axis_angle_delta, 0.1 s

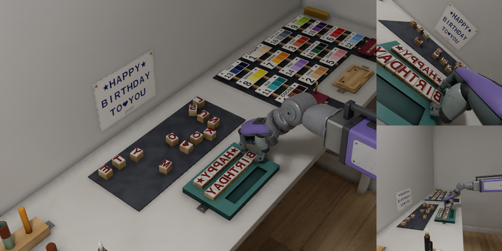R 664 12 831, 0 1 -100, 99 14 0, 10, tips 15 25 121, 15 68 123, 7 32 71, -8 28 65, -17 31 56. Base. Camera 38 776 1743, 58 -51 -64, -67 -74 -2

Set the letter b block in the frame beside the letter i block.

position: -0.2 0.0 -0.2; rotation: -0.25 -0.96 0.13 0.1; gripper: 1.5; thumb: 0.0 -0.5 0.0; index: 0.0 0.4 0.0; middle: 0.0 0.0 0.0; ring: 0.0 0.0 -0.1; little: 0.0 0.0 0.0
